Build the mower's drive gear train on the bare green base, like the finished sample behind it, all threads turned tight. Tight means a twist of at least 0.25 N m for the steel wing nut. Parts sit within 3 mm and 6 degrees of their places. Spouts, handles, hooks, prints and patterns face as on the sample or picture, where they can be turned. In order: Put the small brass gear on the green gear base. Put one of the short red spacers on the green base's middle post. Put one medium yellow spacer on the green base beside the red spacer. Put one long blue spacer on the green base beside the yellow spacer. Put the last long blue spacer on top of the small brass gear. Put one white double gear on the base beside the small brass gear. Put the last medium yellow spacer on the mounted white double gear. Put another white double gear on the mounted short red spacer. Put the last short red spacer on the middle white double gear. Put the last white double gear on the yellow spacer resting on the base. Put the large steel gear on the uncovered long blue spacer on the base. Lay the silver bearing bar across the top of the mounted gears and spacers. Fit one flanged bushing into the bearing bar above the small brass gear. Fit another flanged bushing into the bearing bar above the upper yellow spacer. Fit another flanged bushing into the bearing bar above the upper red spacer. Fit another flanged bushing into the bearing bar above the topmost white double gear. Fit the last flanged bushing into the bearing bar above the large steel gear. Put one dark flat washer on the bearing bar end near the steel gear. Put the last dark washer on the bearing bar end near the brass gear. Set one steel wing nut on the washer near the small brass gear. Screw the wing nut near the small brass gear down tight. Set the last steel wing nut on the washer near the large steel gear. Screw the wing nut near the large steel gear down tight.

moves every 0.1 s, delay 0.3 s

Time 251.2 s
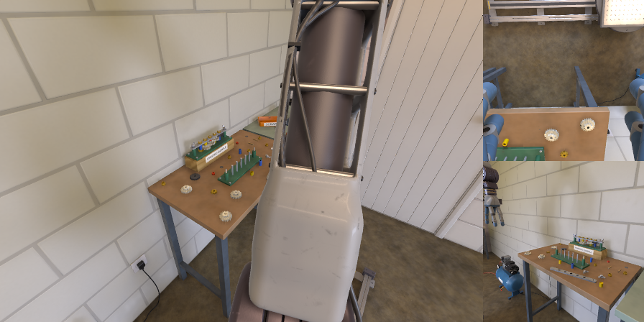C534 R548617395500600499443499418126t518426647i518574647m482574647r482426647e531488330 E445534

hold
B500498500
B500493500
B500486500
B500478500
B500471500
B500464500
B499458500
B499452500
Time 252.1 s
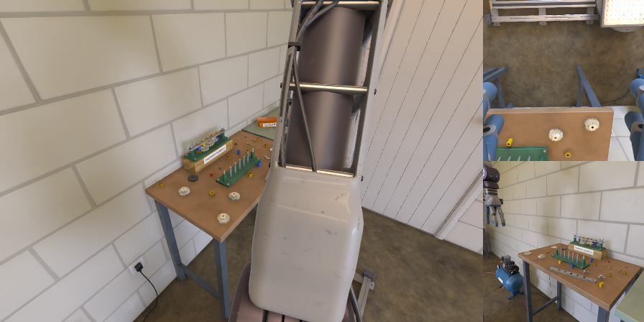C534 R548616395500600499443499418126t518426647i518574647m482574647r482426647e532488330 E445534

B500447500
B500442500
B499437500
B499433500
B500430500
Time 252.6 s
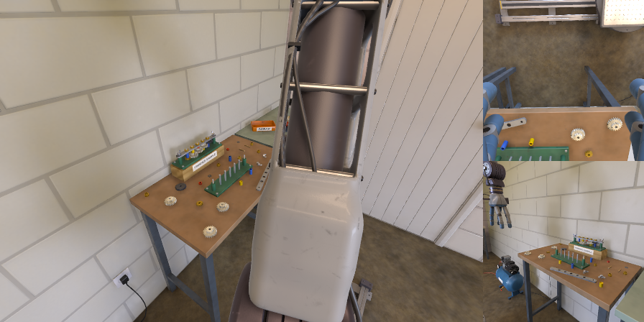C534 R548617395500600499443499418126t518426647i518574647m482574647r482426647e532488330 E445534

B500428500
B499426500
B499424500
B500424501
B500424501
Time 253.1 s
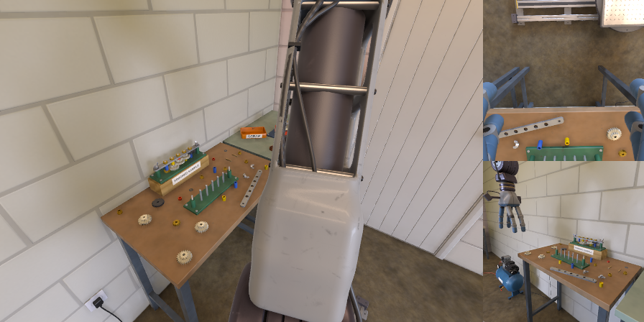C534 R548617395500600499443499418126t518426647i518574647m482574647r482426647e534488333 E445534

B499425500
B499427500
B500429500
B500432500
B499436500
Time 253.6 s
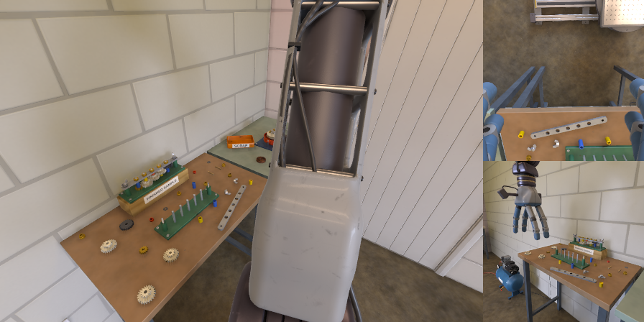C534 R548617395500600499443499418126t518426647i518574647m482574647r482426647e531488330 E445534

B499441500
B500445500
B500450500
B499456500
B499463500
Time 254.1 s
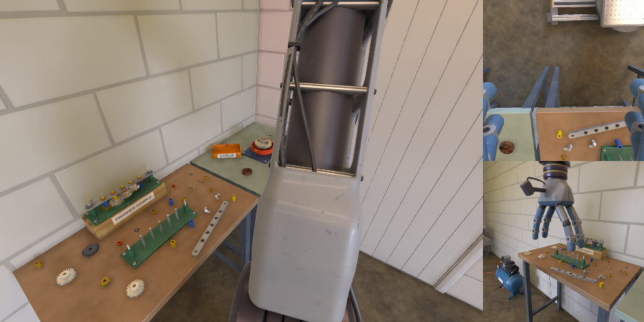C534 R548617395500600499443499418126t518426647i518574647m482574647r482426647e531488330 E445534

B500470500
B500476500
B500483500
B500491500
hold
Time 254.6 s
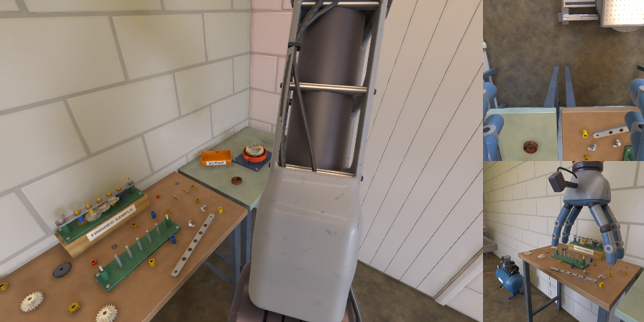C534 R548617395500600499443499418126t518426647i518574647m482574647r482426647e531488330 E445534

hold
hold
hold
E501500
E516505
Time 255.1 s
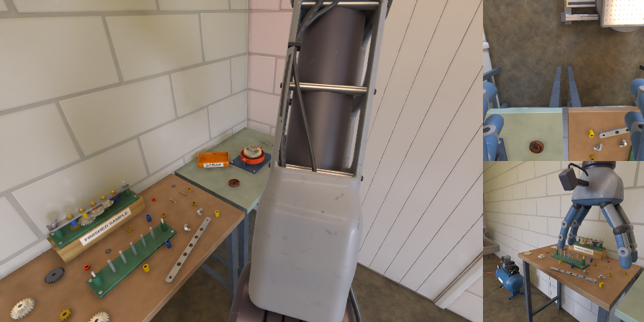C534 R548617395500600499443499418126t518426647i518574647m482574647r482426647e532488330 E445534

E545515
E580527
E608536
E620540
E613538
E587529
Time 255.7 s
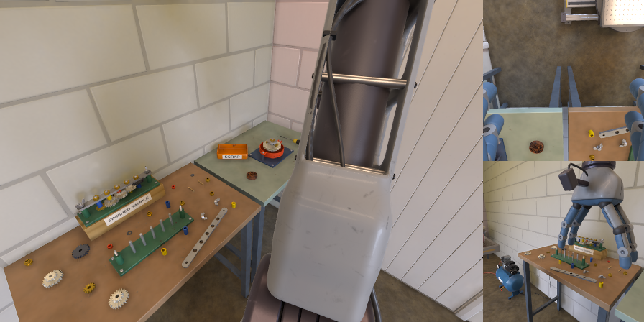C537 R571615388500600499432499426126t518426647i518574647m482574647r482426647e546487326 E453537

hold
hold
hold
hold
hold
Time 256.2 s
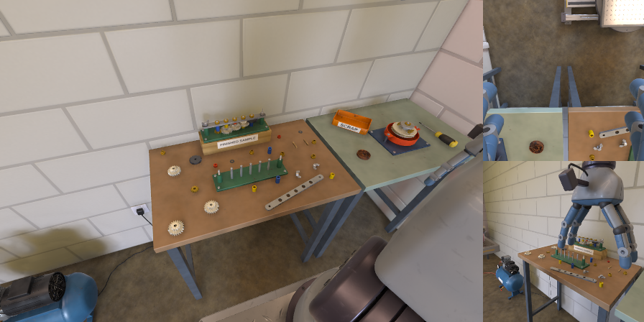C547 R643611335499600500405499470126t518426647i518574647m482574647r482426647e590483294 E483547

hold
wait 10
R492507502500502500500t500503500i500498500m500498500r500502500
R481514506500505500500t500506500i500494500m500494500r500506500
R460514512500510500500t500509500i500491500m500491500r500509500
R443509517500514500500t500510500i500490500m500490500r500510500
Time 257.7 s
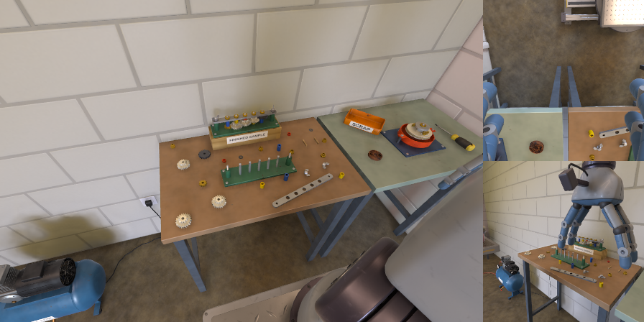C548 R646611331499600500404499473126t518426647i518574647m482574647r482426647e592482292 E485548

R432504520500516500500t500509500i500490500m500490500r500510500
R431502520500517500500t500507500i500490500m500490500r500510500
R430500520500517500500t500505500i500489500m500489500r500511500
R430499520501517501500t500505500i500489500m500489500r500511500
R430500521501517501500t500506499i500489499m500489499r500511499
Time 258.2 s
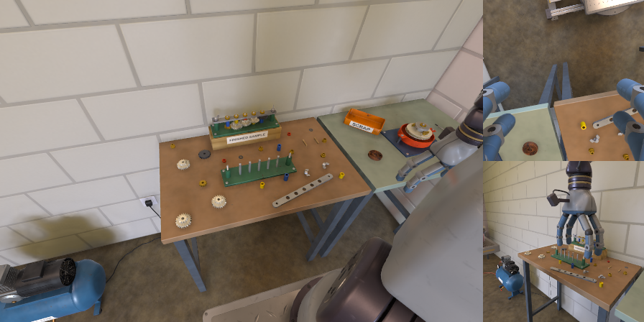C548 R621617339500600499400500494103t518441647i518559647m482559647r482441647e583480296 E485547

R430500520500517501500t500507500i500489495m500489495r500511495
R430500521500517501500t500508500i500489490m500489490r500511490
R430499521500517501500t500509498i500490487m500490487r500510487
R429500521500517501500t500509494i500491489m500491489r500509489
R429500521500517501500t500509490i500491493m500491493r500509493
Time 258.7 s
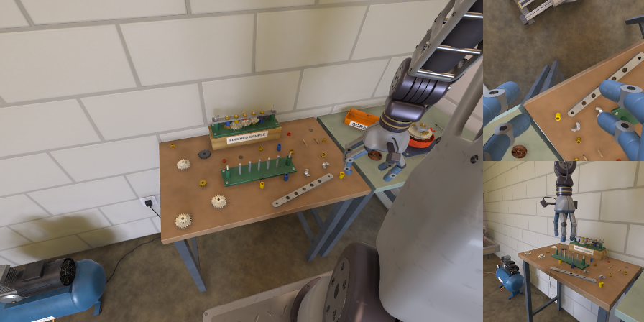C548 R585616349501600499403501525075t518450647i518541644m482541644r482459644e565476299 E485547

R430500521501517501500t500509488i500497497m500497497r500504497
R430500521501517501500t500509490i500497499m500497499r500503499
R430500522500517501500t500509494i500497500m500497500r500503500
R430500522500517501500t500506500i500497499m500497499r500503499
R429500522500517501500t500504502i500486494m500486494r500514494
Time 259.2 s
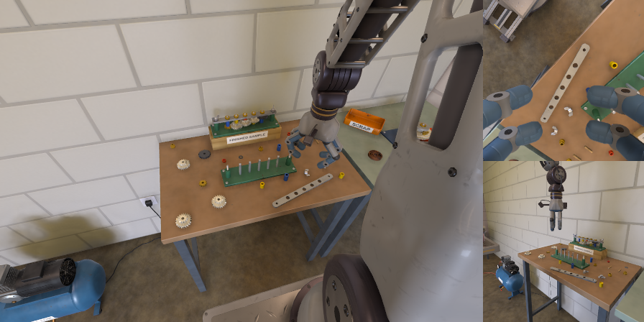C548 R549616359501600499415501553047t518466635i518529631m482529631r482472631e548476303 E485548

R429500521500517501500t500495500i500499500m500499500r500501500
R429500522501517501500t500498498r500497502
R430500521501517501500t500502498i500505503m500505503r500495503
R430500521500517501500i500503501m500503501r500497501
R430501521500517501500
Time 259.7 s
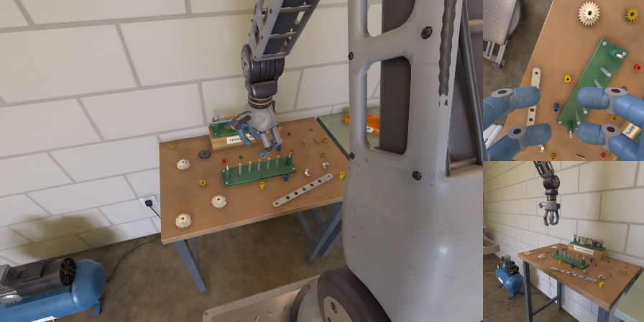C548 R512616369501600499435502576035t518471632i518521629m482521629r482479629e531481310 E485548

R431501521500517501500
R434501519501516501500
R448502515501513501500
R465503510500509501500
R484502506
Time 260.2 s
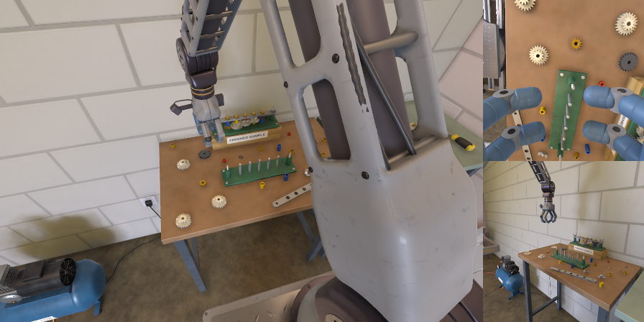C548 R476617380501600499461501592036t518474631i518526631m482526631r482474631e513491317 E485548

hold
R500500500
R500500500
hold
R500502501
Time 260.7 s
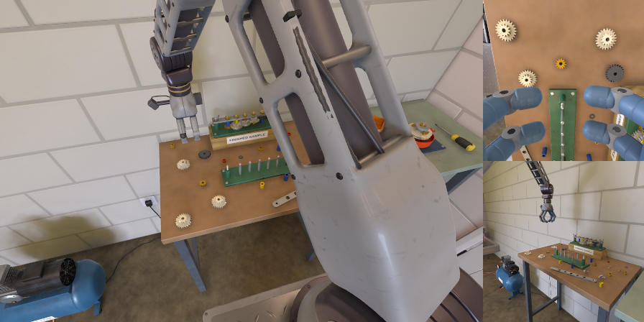C548 R464618383501600499471501596036t518474631i518526631m482526631r482474631e505497321 E485548

R499507503e499504505
R499513504e498507509
R499519503e498509510
R500521500e498510510
R500527501e497513512
R500528501e496515512
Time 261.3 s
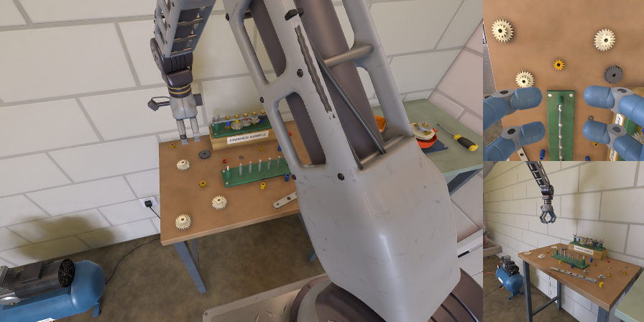C548 R464618382500600499471501596036t518474631i518526631m482526631r482474631e505496320 E485547

R500524500e497513509
R500520500e498512507
R500518499e499511506
R500518500e499512506
R500518500e499513506
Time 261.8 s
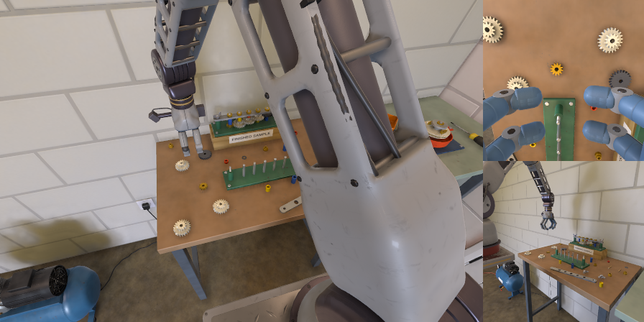C548 R467620372500600499471501596036t518474631i518526631m482526631r482474631e506492315 E485548

R500521499e499514506
R500521499e499515506
R500521499e499515506
R501521499e499515505
R500520499e499516505
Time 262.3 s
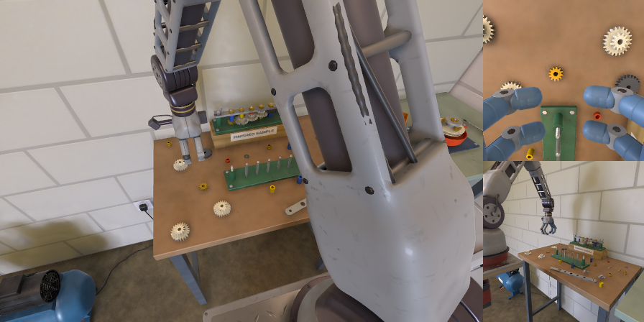C548 R469619364500600499471501596036t518474631i518526631m482526631r482474631e507489311 E485547

R500520499e500516504
R500523499e499518505
R501523499e499518505
R501521499e500517504
R500521499e500517504
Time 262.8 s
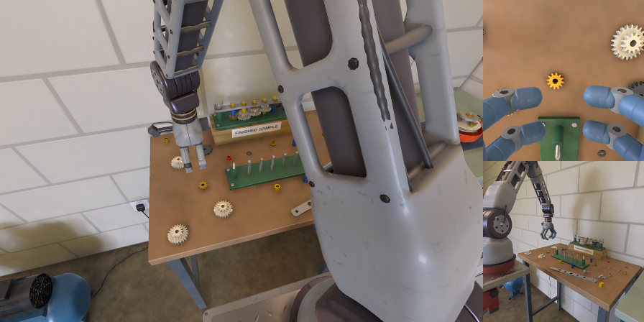C548 R471619356500600499471501596036t518474631i518526631m482526631r482474631e509485306 E485547

R500522499e499518504
R500521499e499518503
R500520499e500518502
R500518499e502517501
R500513499e502514499
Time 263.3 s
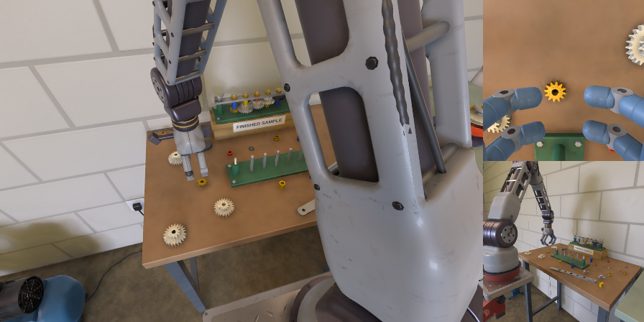C548 R473619350500600499471501596036t518474631i518526631m482526631r482474631e510483303 E485548

R501508499e502508499
R501503499
hold
hold
hold
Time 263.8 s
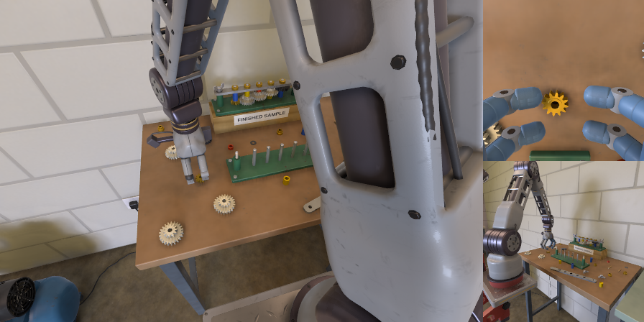C548 R474617346500600499471501596036t518474631i518526631m482526631r482474631e512481300 E485548

hold
R504505497500501500500
R507510494
R506514495
R503516498
R501516500
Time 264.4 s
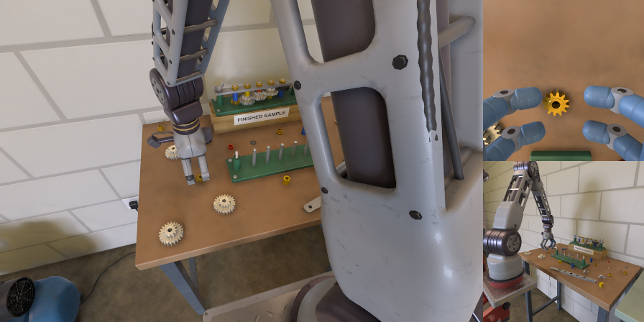C548 R475618346500600499471501596036t518474631i518526631m482526631r482474631e512481300 E485548

R500514500
R500509500
R500504500
hold
hold
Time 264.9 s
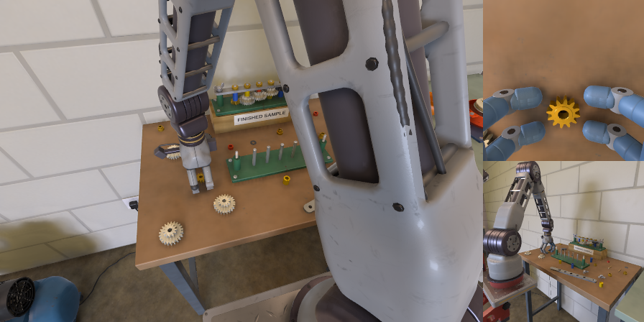C548 R476625344500600499472501596036t518474631i518526631m482526631r482474631e509484303 E485548

R500501500t500504500i500497500m500497500r500503500
R500500500t500506500i500495500m500495500r500505500
hold
Ri500495500m500496500r500505500
Rt500501500i500495500m500496500r500505500
Rt500502500m500496500
Rt500503500i500496500m500496500r500504500
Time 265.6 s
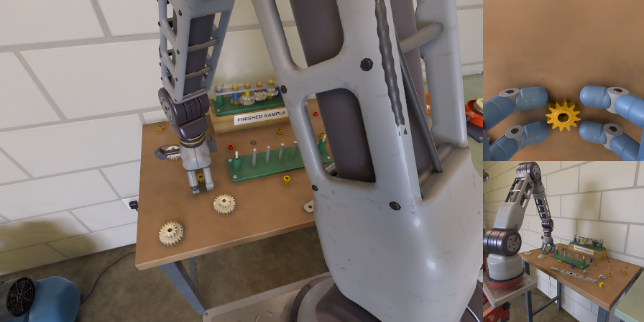C548 R476625344500600499472501596026t518479630i518522630m482522630r482478630e509484304 E485548

Rt500503500i500496500m500496500r500504500
Rt500503500i500496500m500496500r500504500
Rt500504500i500496500m500496500r500505500
Rt500504500i500495500m500496500r500505500
Rt500504500i500501500m500500501r500499500
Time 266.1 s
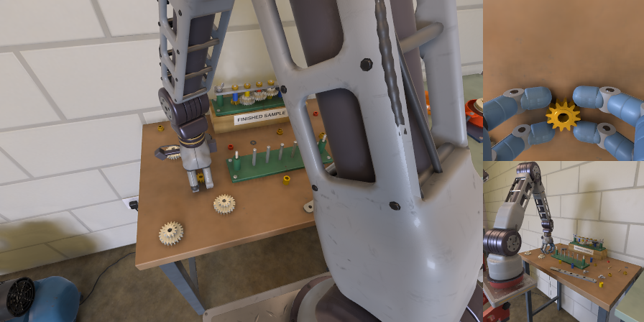C548 R476625344500600499472501596017t518483630i518516630m482516630r482484630e509484304 E485548

R500501500t500504500m500501500
Rt500499500i500499500m500499500r500501500
Rt500500499i500493498m500495498r500506498
Rt500503498i500489496m500491496r500510496
Rt500506496i500489494m500489494r500511494
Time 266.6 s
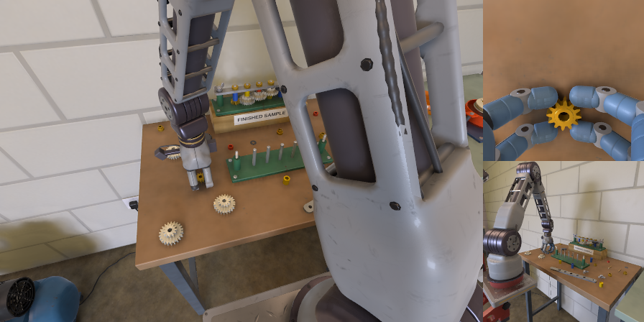C548 R476625344500600499472501596010t518488631i518514631m482514631r482486631e509484304 E485548

Rr500509495
Ri500493496m500493496r500507496
Rt500503498r500507497
hold
hold
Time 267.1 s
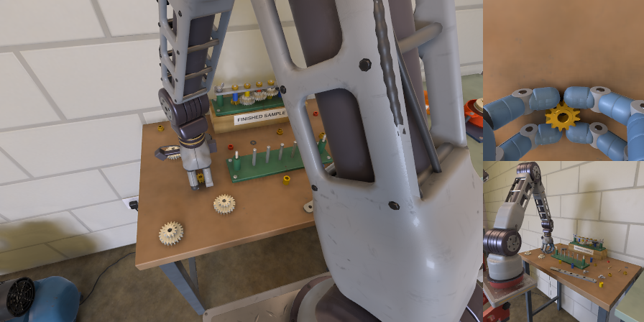C548 R476626344500600499472501596003t518490629i518508629m482509629r482491629e509484304 E485548

R500499500
R500498500
R500491500
R500481500
R507465502
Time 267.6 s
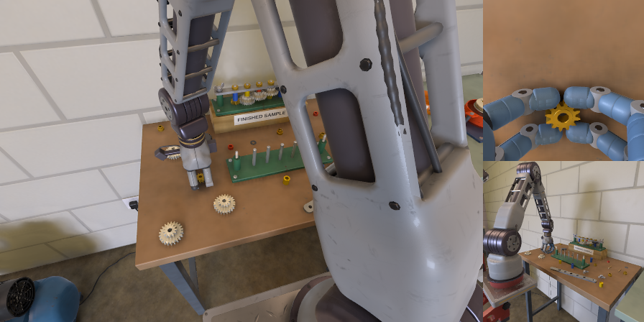C548 R476625344500600499472501596003t518490629i518508629m482509629r482491629e509484304 E485548

R516450505
R533451510
R550465515
R562483518500500500500
R565496519
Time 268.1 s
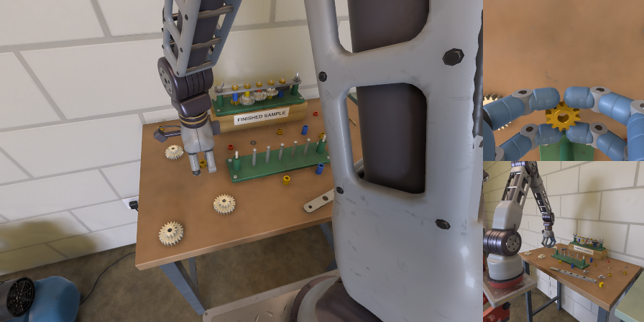C548 R481609346500600500472500596003t518490628i518508629m482509629r482491629e517478296 E485547

R555506516
R538511512
R521510506
hold
hold
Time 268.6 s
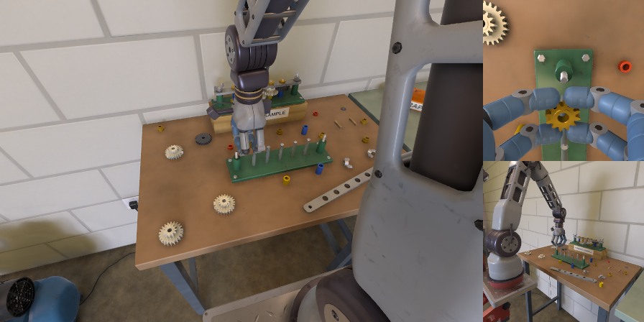C548 R509604354499600499472500596003t518490628i518508629m482509629r482491629e532473292 E485547

hold
hold
R500503501500500499500
R500507502t500503499i500493495m500492495r500506497
R500511501
R500514500
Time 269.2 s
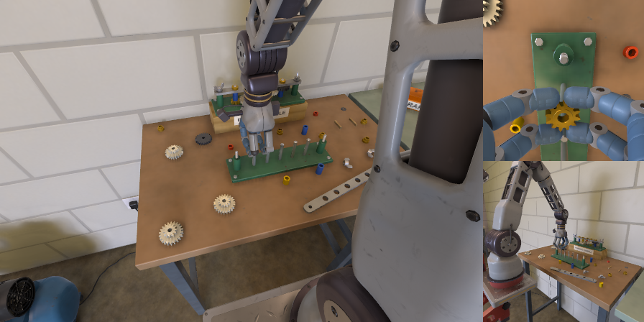C548 R513606355500600499472500596003t518490628i518508629m482509629r482491629e534473295 E485548

R500520500
R499525500
R500525500
R500521500
R499512500i500494497m500494497
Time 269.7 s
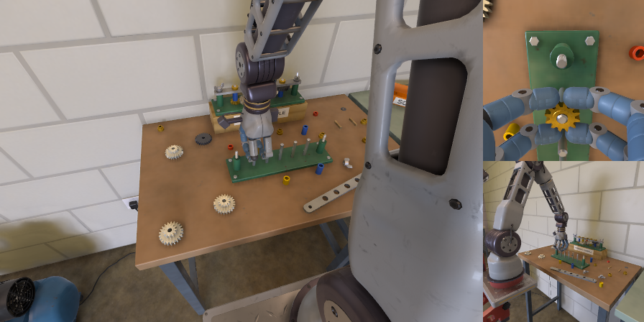C548 R513612356501600499472501596002t519489629i518508628m482509628r482490629e532476300 E485548

R499504500
hold
hold
R500502500t500502499i500497499m500497499r500504499
R500505500t500500499i500499500m500499500r500501500
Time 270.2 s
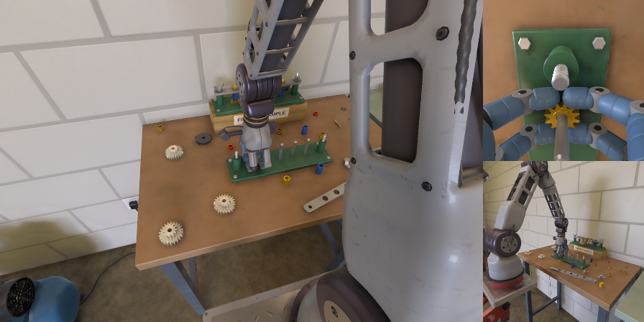C548 R513620356500600499472501596002t519489629i518508628m482509628r482490629e530479306 E485548

R499505500t500499500i500501500m500501500r500499500
R499504500t500499500
Rt500499500i500501499m500501499r500499499
R500502500t500499500m500501500
Rt500495500i500506500m500505500r500495500
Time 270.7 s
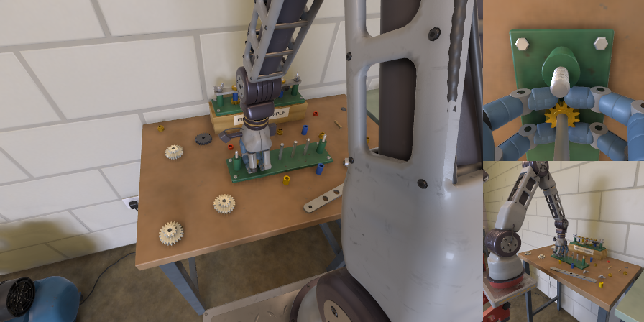C548 R513622356500600499472501596005t519488629i518509629m482510629r482489630e529480307 E485548

Rt500490501i500512501m500512501r500490501
Rt500485501i500518502m500517502r500485501
R499497500t500488501i500515502m500516502r500485501
R499487501500495500500t500491501i500508501m500508501r500492501
R499474503500488500500t500497500
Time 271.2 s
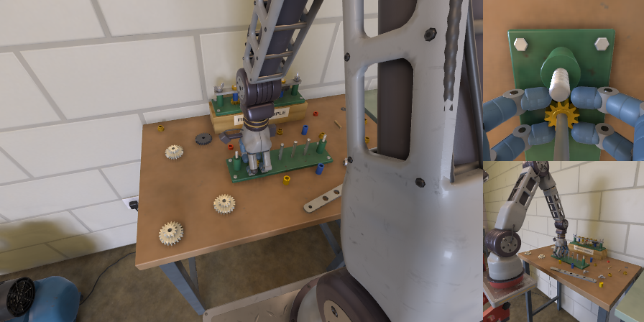C548 R513623356500600499472501596021t519480630i518517629m482517629r482482630e529480308 E485548

R495457510500476500500t500501500
R488449519500465500500r500501500
R476464537500458500500
R466490550500455500500
R466522548500453499500
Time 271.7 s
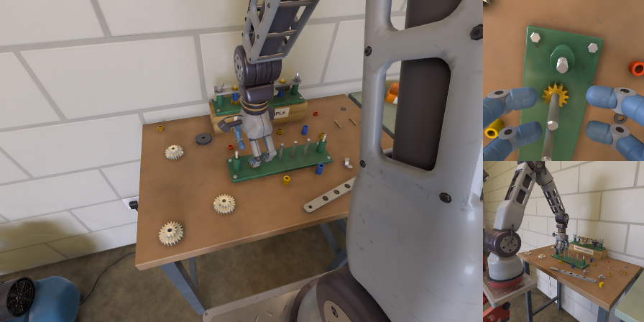C548 R511610359500600500449500586041t519471630i518528630m482528630r482471631e531476301 E485548

R473540535500455500500
R484545519500465500500
R493535507501478501500
R498519501501489500500
hold
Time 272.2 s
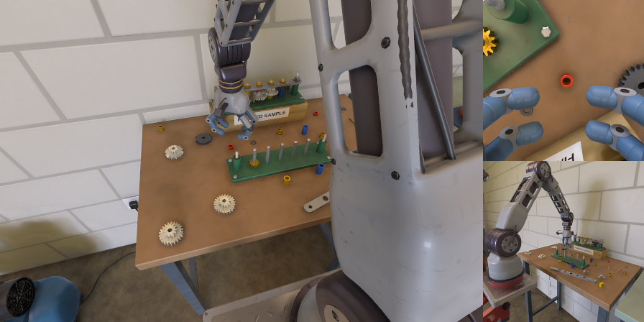C548 R497614379501600499403501525040t519472631i518528630m482528630r482472631e523484313 E485548

hold
hold
R501505499t500501500i500499500m500499500r500502500
R501510499499501501500t500505500i500495500m500495500r500505500
R501513499t500508500i500492500m500492500r500509500
R501510500t500510500i500489500m500489500r500511500
